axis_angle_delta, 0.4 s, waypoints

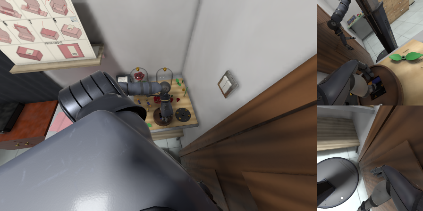R 153 -164 807, -43 0 -90, 89 15 -43, 96, tips 15 -12 123, 21 106 124, 4 106 125, -13 107 122, -28 104 102. L 310 260 849, 0 0 -100, 51 86 0, 19, tips 15 -30 125, 24 -64 125, 6 -64 125, -10 -40 62, -22 -40 56. Base. Head 51 60. Camera 92 52 1537, 31 38 -87, 77 -63 0

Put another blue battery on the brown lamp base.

left position: 0.0 0.0 0.8; rotation: -0.54 0.45 0.71 0.7; gripper: 2.2; thumb: 0.0 0.2 0.0; index: 0.0 -0.2 0.0; middle: 0.0 -0.2 0.0; ring: 0.0 0.0 0.4; little: 0.0 0.0 0.3
base: 0.0 0.0 0.0
head: -0.1 0.0
